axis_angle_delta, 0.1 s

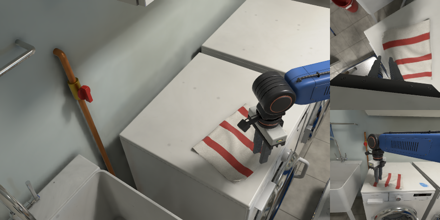R 656 360 82, 0 1 -100, 81 -59 0, 30. Camera 494 955 939, 46 -51 -73, -81 -58 -10

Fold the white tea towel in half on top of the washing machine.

position: -1.1 -6.7 0.3; rotation: -0.04 -0.03 1.00 10.0; gripper: 2.2
